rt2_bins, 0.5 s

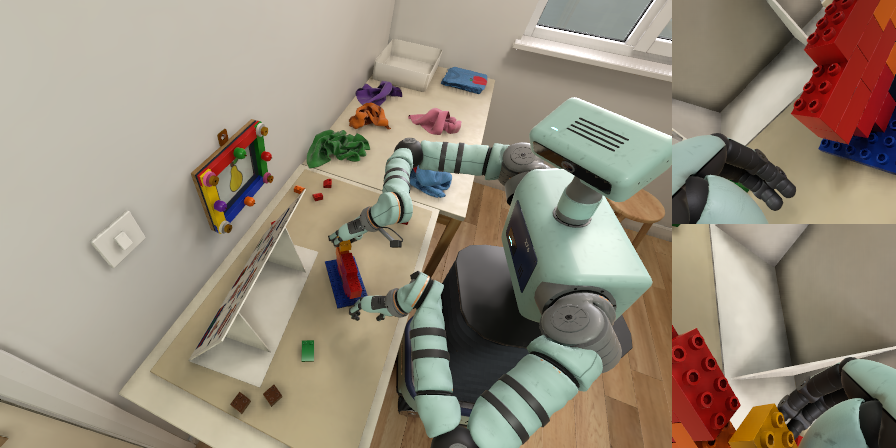R 546 -34 137, 13 -31 -94, 93 38 0, 26, tips 13 21 104, 18 59 105, 3 60 105. L 457 145 70, 0 0 -100, -100 1 0, 42, tips 13 -12 104, 18 -66 105, 3 -67 105. Base. Camera 539 528 868, 4 -65 -76, -99 -14 6

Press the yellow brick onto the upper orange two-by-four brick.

0 127 129 116 132 128 130 219 127 128 128 128 128 128 128 128 128 128 128 128 128 128 128 123 128 128 128 128 128 128 128 128 128 128 128 128
